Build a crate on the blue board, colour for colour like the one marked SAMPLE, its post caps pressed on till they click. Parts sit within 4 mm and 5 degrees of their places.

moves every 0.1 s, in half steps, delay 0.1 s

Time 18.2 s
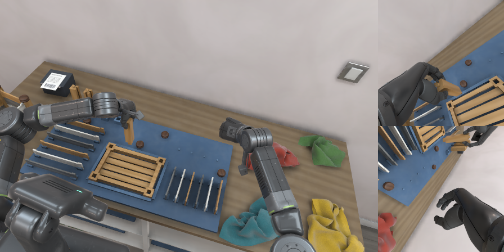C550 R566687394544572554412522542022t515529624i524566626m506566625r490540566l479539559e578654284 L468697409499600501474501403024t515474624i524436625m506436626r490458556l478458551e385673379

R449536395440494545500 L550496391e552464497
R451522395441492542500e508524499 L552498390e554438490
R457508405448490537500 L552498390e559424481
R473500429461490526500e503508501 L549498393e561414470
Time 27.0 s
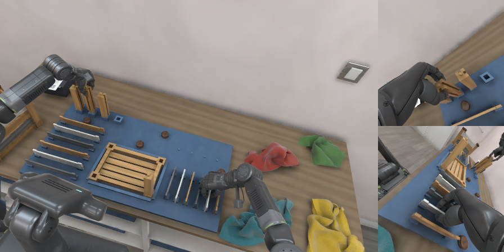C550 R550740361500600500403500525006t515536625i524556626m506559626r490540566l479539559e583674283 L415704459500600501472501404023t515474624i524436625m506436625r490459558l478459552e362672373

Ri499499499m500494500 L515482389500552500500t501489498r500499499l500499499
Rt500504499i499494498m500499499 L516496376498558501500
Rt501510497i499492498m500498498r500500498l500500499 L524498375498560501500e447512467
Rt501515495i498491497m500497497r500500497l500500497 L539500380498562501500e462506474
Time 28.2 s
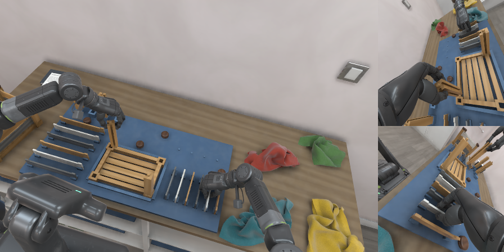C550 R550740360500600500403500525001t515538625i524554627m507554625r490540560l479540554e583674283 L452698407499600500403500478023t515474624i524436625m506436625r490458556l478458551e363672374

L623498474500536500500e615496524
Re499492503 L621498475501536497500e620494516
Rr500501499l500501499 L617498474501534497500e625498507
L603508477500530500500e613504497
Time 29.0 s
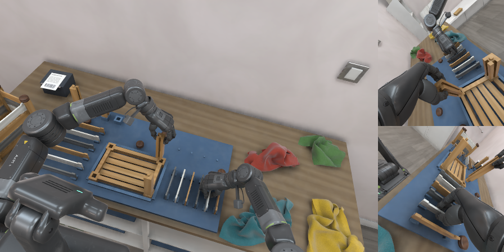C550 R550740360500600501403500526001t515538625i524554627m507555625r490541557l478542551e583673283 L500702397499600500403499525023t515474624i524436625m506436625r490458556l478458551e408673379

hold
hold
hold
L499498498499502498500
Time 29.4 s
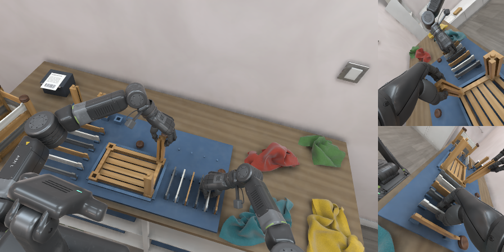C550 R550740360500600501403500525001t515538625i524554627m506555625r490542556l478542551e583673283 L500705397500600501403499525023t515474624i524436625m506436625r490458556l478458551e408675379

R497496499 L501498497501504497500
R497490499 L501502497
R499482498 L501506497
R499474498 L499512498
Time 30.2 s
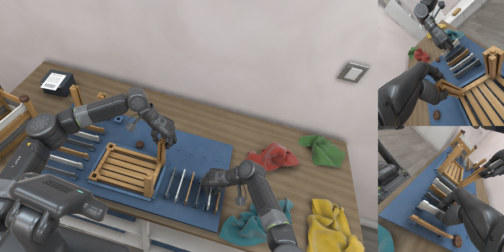C550 R550732360500600501403500525001t514538625i524553627m507555626r490542556l478542551e583672282 L501709397501600501404500527023t515474624i524436625m506436625r490458556l478458551e408678379

R497490499 L497508499
Rt503513496r500501499 L497502499
hold
hold
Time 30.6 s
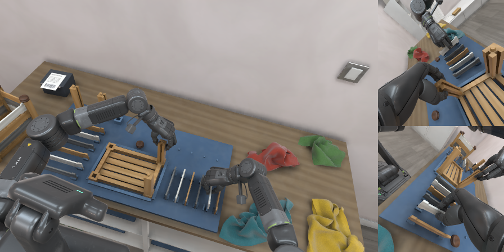C550 R550731360500600501403500525001t515538625i524553627m507555626r490542556l478542551e583671282 L501711397501600501404500527023t515474624i524436625m506436625r490458556l478458551e407679379

R497476499 L497498499t501495499i500503499m500502499
R497452499501502502500 Lt501500500i500500501m500501500
R497422499500502504500e497480493 L497496499t500501500i500499500m500499500
R494400500500500504500e496472500 L497494499t500501500i500498500m500498500
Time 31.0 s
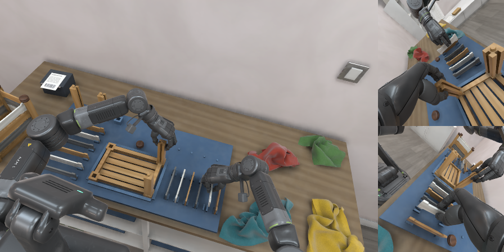C550 R550724360499600501404499526001t515538625i524553627m507555626r490543556l478542551e583671281 L501711397501600501404500527025t515475624i524435626m506436626r490458556l478458551e407679379

R476386505501500504500e493468509 L497476499t500502500i500498499m500497500
R455386511500502506500e490466519 L496456500t500503500i500497500m500497500
R424404521500502506500e485460534 L485434506500496500500t500508500i500490500m500491500r500501502l501502502
R400428530501504504500e481456544 L468424517500488500500t500512500i500486500m500486500r500502506l500501503
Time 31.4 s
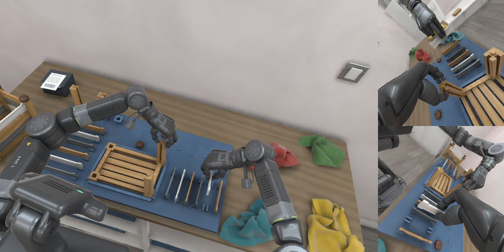C550 R544702362495600501404494527001t515538625i524553627m507555626r490543556l478542551e581664282 L501705398501600501404500527031t515478624i524433626m506432626r490458556l478458551e408677379

R383462535500506500500e477460552 L435444538500472500500i500487500m500487500l501502505
R375482538500506500500e473464558 L408474557500460500500l500501504
R371496537501506502500e467466564 L394492569500454500500t500502500r500500502
R374498536501506502500e463466564 L392496570497452499500r500500502l500500502
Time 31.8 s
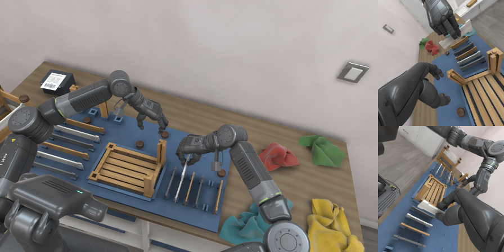C550 R519694370494600501405494530001t515538625i524553627m507555626r490543556l478542551e576655293 L486696407500600501400500505056t515489624i524418626m506418626r490460562l478460556e397671379

R388500533e460470563 L393496567498452501500r500500502
R406502528503504501500e462476556 L396498564500454500500r500500502l500500502
R438514518 L397498566500454500500r500500502
R469524508 L395498566500454500500e439494485
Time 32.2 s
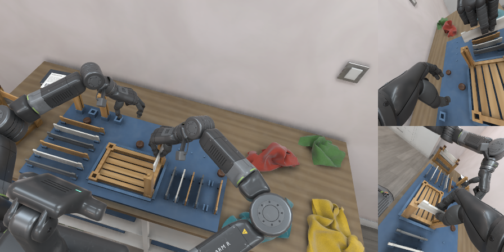C550 R497695377494600502406494533001t515538625i524553627m507555626r490543556l478542551e568648306 L464696422501600500405501470056t515489624i524418626m506418626r490460565l478460558e379670378

R490520502 L393498567501452502500l501500501e442494482
L395496566501454502500l501501501e450492481
L395496566500454500500
L395496566500454500500
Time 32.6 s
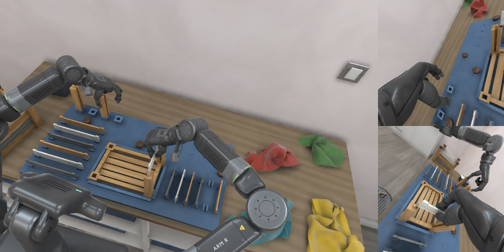C550 R494698378494600502406493534001t515538625i524553627m507555626r490543556l478542551e567649309 L441696437500600500421500439056t515489624i524418626m506418626r490460566l479461560e366669374

L397500566501454502500
L396498568501452502500
L397498568500452500500e492494495
L399498565500454500500e499492498
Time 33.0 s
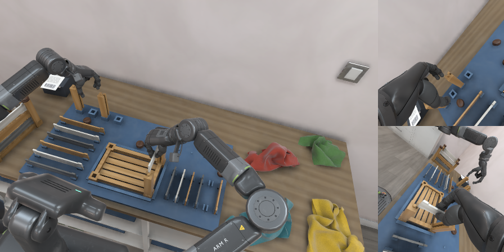C550 R494698378494600502406493533001t515538625i524553627m507555626r490543556l478542551e567649309 L419696452500600499446500416056t515489624i524418626m506418626r490460566l479461560e360669372

L409500559503460501500e504492500
L426504548503466501500
L453516529501478502500
R501500497 L481526512501490502500
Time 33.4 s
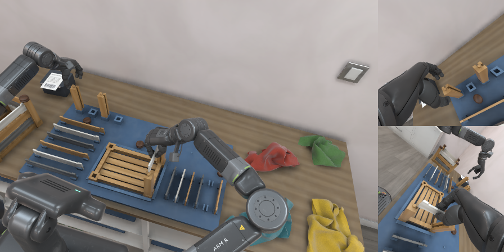C550 R494698378494600502406493534001t515538625i524553627m507555626r490543556l478542551e567649309 L400697464501600500472500404056t515489624i524418626m506418626r490460566l479461560e360668372

L496518501
L499506498
hold
hold
hold
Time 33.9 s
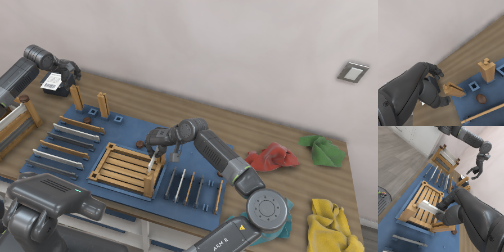C550 R494698378494600502406493533001t515538625i524553627m507555626r490543556l478542551e567649309 L399701465500600500474500403056t515489624i524418626m506418626r490460566l479461560e360669372

hold
R501498497 L503496497
R503498497 L505496496
Rt504513496i498492497m499494497
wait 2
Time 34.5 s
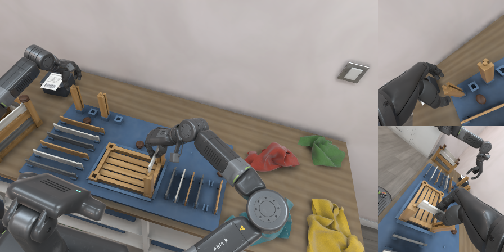C550 R495698378494600502406493534001t515538625i524553627m506555626r490543556l478542551e567649309 L399701465500600500474500403056t515489624i524418626m506418626r490460566l479461560e360669372

R499502498499500498500 L499510498t500494500i500506500m500506500
R501504497 L499524496t500489500i500511500m500512500
R501508497 L499536496t500488500i500512500m500512500
R499510498 L499540498t500489500i500513500m500513500
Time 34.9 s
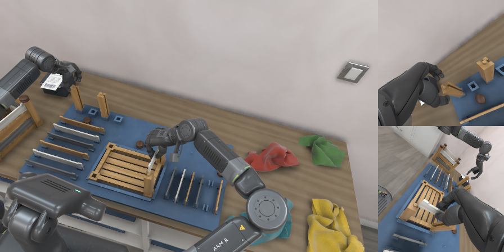C550 R495699378494600502406494534001t515538625i524553627m506555625r490543556l478542551e567649309 L399703464500600500474500403046t515484625i524423626m506424626r490460566l479461560e359671372

R499510498 L501536497t500490500i500513500m500513500
R501510497 L501524497t500490500i500507500m500506500
R501506497 L500512496t500499499i499502499m500501499
Lt501494498i499503499m500502498r500500499l500500499
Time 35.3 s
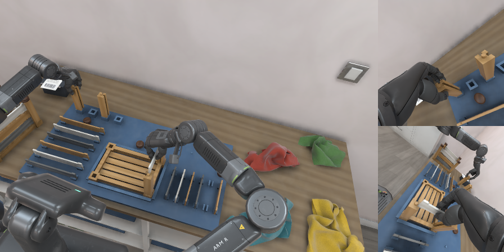C550 R495701378495600502406494533001t515538625i524553626m506555625r490543556l478542551e567650309 L399710465500600500474500403025t515475625i525436626m506436626r490460566l479461560e358674371

L499500498t501490497i499505498m500505497r500500497l500500497
Lt502487497i499506498m500506498l501500497
Lr500500497
Lt501487497i499507498m499506498r500500497l501499497
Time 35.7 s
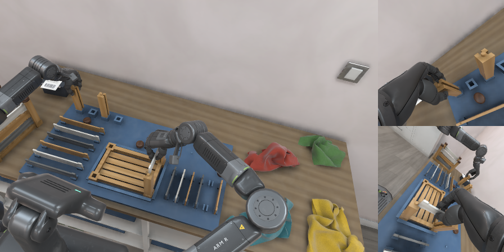C550 R495702378494600502406494533001t515538625i524553626m506555625r490543556l478542551e567650309 L399712464500600500474500403024t515475624i524436626m507436625r490460563l479461557e358675371

R501500497
R501514497499498498500 L501494497r500500497l500500498
R501532497501496497500 L501490497r500500497l500500498
R499552498e502518510 L501472497
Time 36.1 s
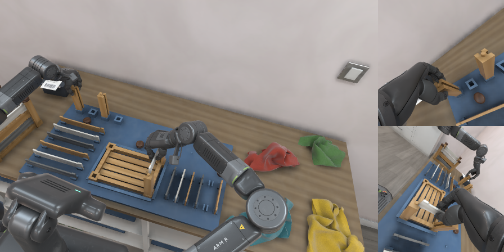C550 R495703378495600501406495533001t515538625i524553626m506555625r490543556l478542551e567651310 L399711464500600500474500403024t515475624i524436625m506436625r491460560l479460554e358675371

R501566497e501520513 L502454495
R501576497e503528514 L507436480r499499498l500499498
R500578496e502532516 L516430459e487466488
R500576496e502532516 L531452424498500501500e462476474
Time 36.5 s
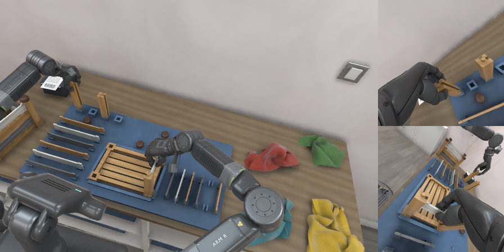C550 R495717378496600502405495532001t515538625i524553627m506555625r490543556l478542551e568655312 L400703463500600500474500403024t515475624i524436625m506436625r490460558l479460552e358671371

R501566497e499528515 L543478395r500498499l500499499e448488466
R501550497 L547496383e448496465
R499532498 L548498381
R499516498 L548500381
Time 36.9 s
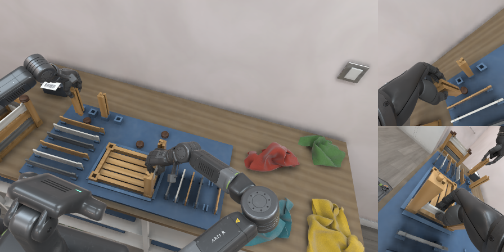C550 R495732378496600502405495532001t515538625i524553627m506555625r490543556l478542551e568661315 L408697444500600500474500403024t515475624i524436625m506436625r490458556l478459551e348668364

Rt502513495 L550498380
L550498380
L550498380
L551498382e502484499
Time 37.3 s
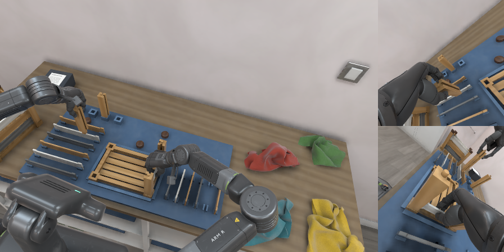C550 R495734378496600502405495532001t515538624i524553626m506555625r490543556l478542551e568662316 L418697419500600500474500403024t515475624i524436625m506436625r490458556l478459551e342667360

L551498382e511476502
L550496380e518472508
L549500382
L544506397
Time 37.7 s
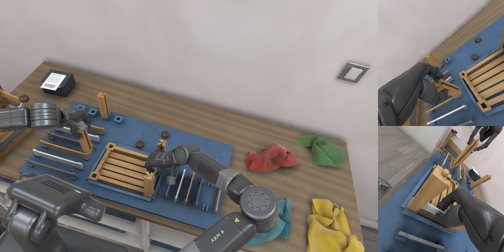C550 R495734378496600502405495532001t515538624i524553626m506555625r490543556l478542551e568662316 L427697397500600500474500403024t515475624i524436625m506436625r490458556l478459551e344663360

L534522416
L521530449
L508532477
L502520493
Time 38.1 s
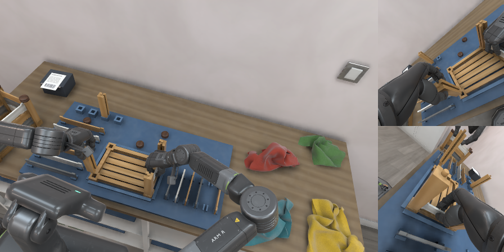C550 R495734378496600502405495532001t515538624i524553626m506555625r490543556l478542551e568662316 L435701377500600500474500403024t515475624i524436625m506436625r490458556l478459551e350660364

L501506497
hold
hold
R501498497t502510497i499494498m500496498 L500500500
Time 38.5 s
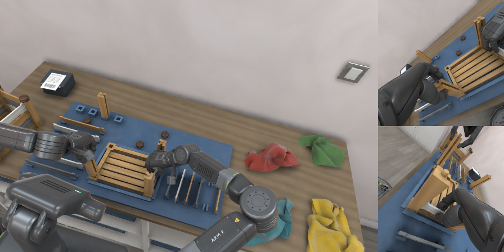C550 R495734378496600502405495532001t515538624i524553626m506555625r490543556l478542551e568662316 L435704376500600500474499403024t515475624i524436625m506436625r490458556l478459551e351662365

Rt501503499i500498499m500499499 L501506502498500501500
R499496498t500499500i500501500m500501500 L499508503
R499494498t500499500i499501500m500501500 L500510500
R499478498t500498500i499502500m500502500 L499512498
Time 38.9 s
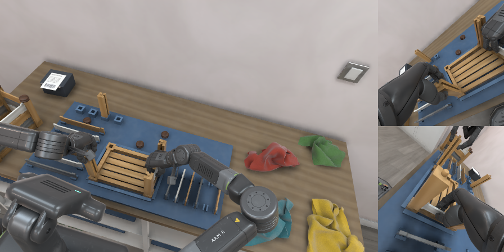C550 R495734378496600502405495532003t515537624i525554626m506556625r490543556l478542551e568662315 L436706377499600499474498403024t515475624i524436625m506436625r490458556l478459551e351662365

R499456498t500498500i499502500m500502500 L499516498
R499430498t500495500i500507500m500505500r500499501l500499501 L499518498
R499408498t500492500i500511499m500508500r500499502l500499504e495464487 L499518496e501500502
R500390500t500495500i500509499r500500505l500499503e492454484 L499512498
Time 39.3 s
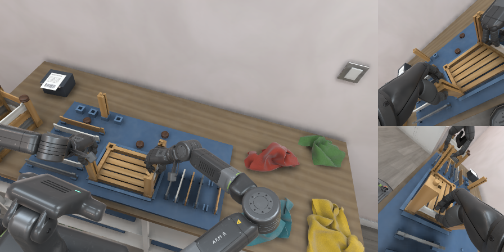C550 R495725378496600502405495532009t515534625i524557626m506558625r490542556l478541551e568659314 L436709377499600498474498403024t515475624i524436625m506436625r490458556l478459551e351664366

R505382496t500497500r500499504l501499505e494456479 L499508498
R529396487i500501500r500499507l501499504e507472467
R562420478499498498500l500500503e518486457
R594454470499496496500r500499504l500500502e530506445
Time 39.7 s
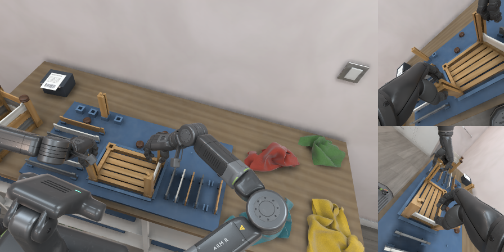C550 R496705377496600502405495532022t515529625i524566626m506565625r490541561l478540556e568650308 L435712377500600499474499403024t515475624i524436625m506436625r490458556l478459551e351664365

R610484464497496497500r500500502e538528442
R616504462497494497500e537534441
R616514462499494496500l501500501e533534440
R604538464499496496500e527538449
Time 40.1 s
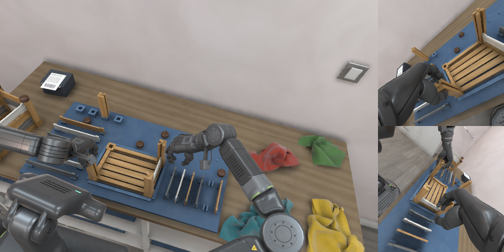C550 R519697370497600501404497529022t515528625i524565626m506565625r490540566l478540559e576654295 L436712377499600499474499403024t515475624i524436625m506436625r490458556l478459551e351664365

R589564470498496494500l501499501e523542459
R562592478e517540472
R537608486
R514604492
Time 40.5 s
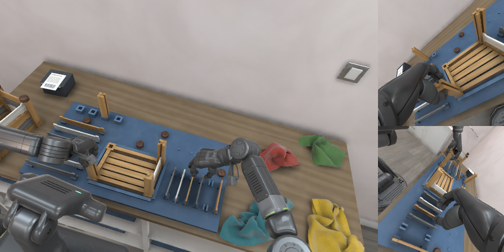C550 R537707364500600501404499526022t515528625i524565626m506565625r490541566l479539560e581663286 L436712377499600499474499403024t515475624i524436625m506436625r490458556l478459551e351664365

R503588497
R497566499
R497542499e502508506
R497520499e500502506
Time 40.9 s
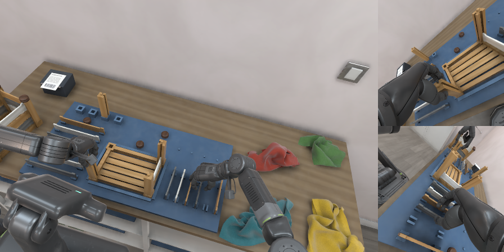C550 R541728363500600500403500526022t515528625i524565626m506565625r490540566l479539560e582670286 L436712377499600499474498403024t515475624i524436625m506436625r490458556l478459551e351664365

Re499498503
R497498499500500500500
hold
hold
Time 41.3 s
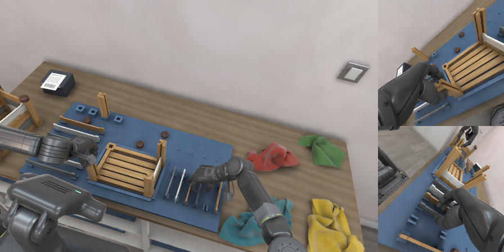C550 R541732363500600500403500526022t515528625i524565626m506565625r490540566l479539560e582670287 L436712377499600499474498403024t515475624i524436625m506436625r490458556l478459551e351664365

hold
R497496499
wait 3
R497512499t500506500i500494500m500495500 Lt501494498i499503499m500503499
R496528500 L499498498t500501500i500501500m500501500
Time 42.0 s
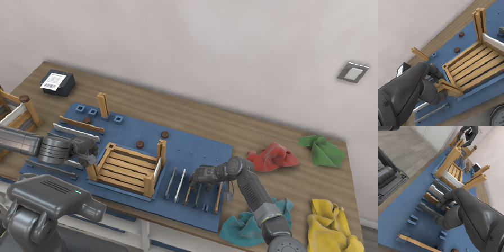C550 R540733363500600500403500526022t515528625i524565626m506565625r490540566l479539560e582670287 L436712377499600499474498403024t515475624i524436625m506436625r490458556l478459551e351664365

R497534499500498500500t500506500i500494500m500495500 Li500499500m500499500
R499530498t500505500i500494500m500495500 L499494498t500501500i500498500m500498500
R499516498502500499500t500505500i500494500m500495500 L497478499t500501500i500497500m500497500
Rt500505500i500493500m500495500 L498456501t500502500i500497500m500497500
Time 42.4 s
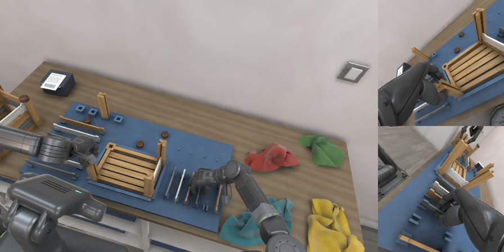C550 R540740363500600500403500525007t515536625i524557626m506558625r490540566l479539560e582672288 L436711377499600499474498403028t514477624i524434625m506434625r490458556l478459551e351664365

Rt500505500i499494500m500495500 L497432510t500507500i500490500m500490500r500500503l500500502
Rt500500499i499499499m500495500 L497422525t501512500i500486500m500486500r500501504l500501503
Rt501506498i499495498m500498499 L495442564i500487500m500487500r500503504l501502506
Rt501511496i499494497m500498497r500500498l500501498 L492470602t500506500r500501505l500501503
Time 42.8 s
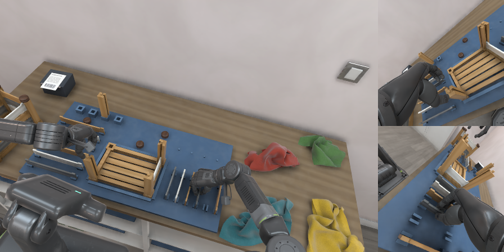C550 R540740363500600501403500526003t515536625i524554626m506554626r490540566l479539560e582672288 L435697381499600499474499403048t515486624i524423626m506422625r490459559l478459553e350659364

Rt502516495i498492498m500496497r500500497l501500497 L489490620r500501504
Rl501500497 L490498624502500499500r500499503l500500502e510512509
Rt501513496i498492497r500500497l501500497 L490500624r500500502e516508513
Rr500500497 L491498621r500500502e524508517
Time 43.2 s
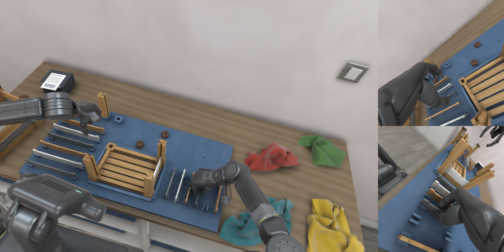C550 R540740363500600500403500526001t515538625i524554627m507555625r490540563l479539557e582672288 L434695407499600498474498403057t515489624i524418626m506418625r490460564l478460557e351662365

Rl500500498 L492498623504500499500r500500502l500500502
Rr500500497l500500498 L491500621
L489500622
Rr500501497l500501498 L491500621504498499500l501500501
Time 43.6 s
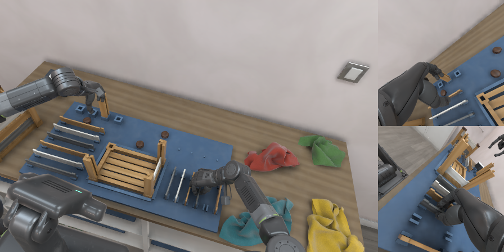C550 R540740363500600500403500526001t515538625i525554626m507555625r490540560l479539554e582672288 L432695433500600498474498403057t515489624i524418626m506418625r490460566l478460559e358664369

L493504608e559502524
L493508588
Rm499495497r500501498l500501499 L496518555
L499528524l500501500
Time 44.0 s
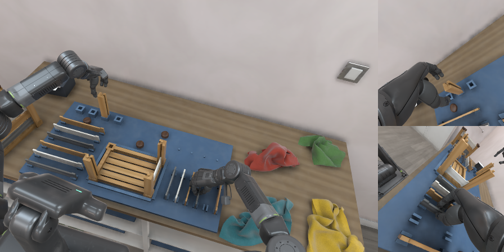C550 R540740363500600501403500526001t515538625i525554626m507555625r490541558l479540552e582672287 L431697454500600499475499403057t515489624i524418626m506418625r490460566l479460560e370665375

L498520507
Rr499501499l500501499
hold
hold
hold
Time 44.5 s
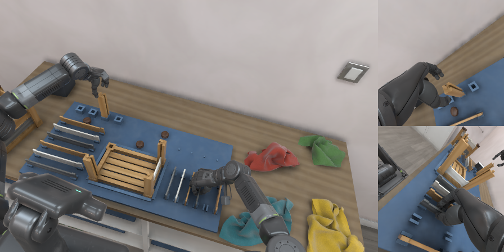C550 R540740363500600501403500526001t515538625i525554626m506555625r490542556l478542551e582672287 L431700456500600500475500403057t515489624i524418626m506418625r490460566l479461560e371667376

hold
L497498497
hold
L497498499
L497498499
hold
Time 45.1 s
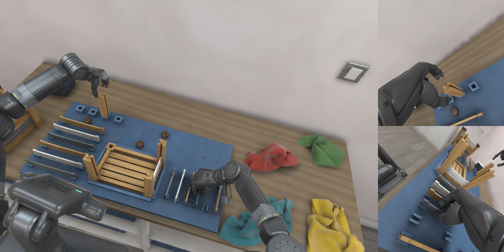C550 R540740363500600500403500526001t515538625i525554626m506555625r490542556l478542551e582672287 L430700456500600500475500403057t515489624i524418626m506418625r490460566l479461560e371667376

L499500498t500497500i500503500m500503500
L499510498t500491500i500508500m500509500
R497494499 L499524498t500488500i500512500m500512500
R497490499 L499536498500502500500t500489500i500512500m500512500
R499482498 L499542498t500490500i500513500m500512500
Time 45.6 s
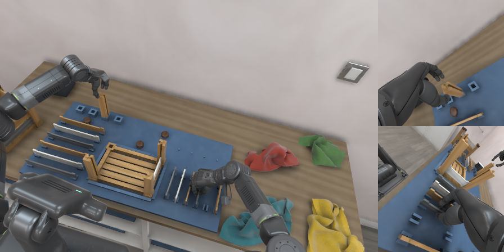C550 R540740363500600500403500526001t515538625i525554626m506555625r490542556l478542551e582672287 L431703456500600500475500403042t515482625i524425626m506426626r490460566l479461560e371668376

R499474498 L497536499t500490500i500511500m500511500
R499468498 L497526499t500490500i500506500m500506500
R497466499e499486503 L497514499t501497499i499502499m500501499
R497468499e498486501 Lt501492497i499503498m500502497r500500498l500499498
